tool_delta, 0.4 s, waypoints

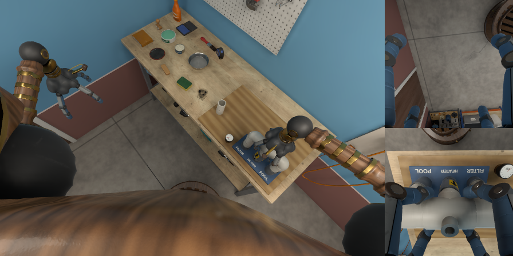R 381 884 257, 0 100 0, 10 0 100, 82, tips 0 -51 179, 50 -2 178, -3 50 178, -52 2 179. L -564 785 499, 0 100 0, 98 0 -20, 195, tips 0 110 179, 110 0 179, 0 -110 179, -110 0 179. Base. Camera 1092, 0 92 39, 100 0 0

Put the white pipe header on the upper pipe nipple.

R500499486500500498512t500496500i504502500m503504500r497498500 L500500500500500500500 B500500500
